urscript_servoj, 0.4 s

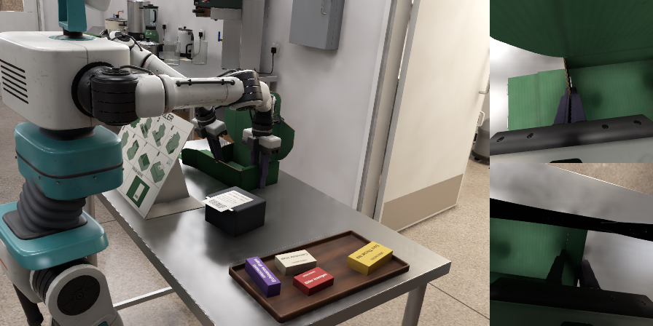R joints 90 8 -116 48 -71 70 -141, 595 -100 14, 1 2 -100, -3 -100 -2, 27. L joints 95 19 -121 77 -100 52 -114, 614 117 19, 37 0 -93, 0 -100 0, 2. Torso joints 387. Base. Camera -368 -1053 573, 65 68 -34, 74 -67 7
servoj([1.5715, 0.1322, -2.0253, 0.8443, -1.2455, 1.2228, -2.4543]) # right
rq_move(202) # right
servoj([1.6667, 0.3255, -2.1157, 1.3497, -1.7370, 0.9017, -1.9863]) # left
rq_move(250) # left
set_torso([0.387])
set_base([0.000, 0.000, 0.0000])

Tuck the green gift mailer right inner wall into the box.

servoj([1.5371, 0.1132, -2.0380, 0.7995, -1.2535, 1.2179, -2.4727]) # right
rq_move(254) # right
servoj([1.6403, 0.3217, -2.1174, 1.3185, -1.7150, 0.8945, -2.0304]) # left
rq_move(255) # left
set_torso([0.385])
